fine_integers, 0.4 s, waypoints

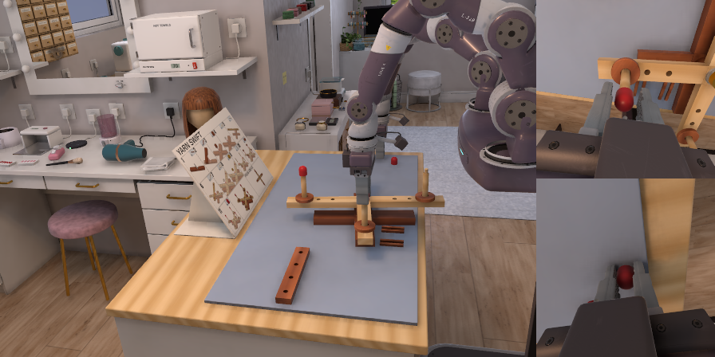R 381 -482 23, -1 -1 -100, 0 -100 1, 22. L 378 174 168, -1 1 -100, -2 -100 -1, 34. Base. Camera 269 1273 703, 28 -88 -40, -96 -27 -8
38083,-48211,2315,31317,32,-212,2195,37778,17446,16842,-31348,303,212,3384,0,0,0

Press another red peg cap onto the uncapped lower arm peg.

38914,-41010,8760,31333,26,-103,49,37758,17534,22331,-31369,307,71,3384,5,8,6
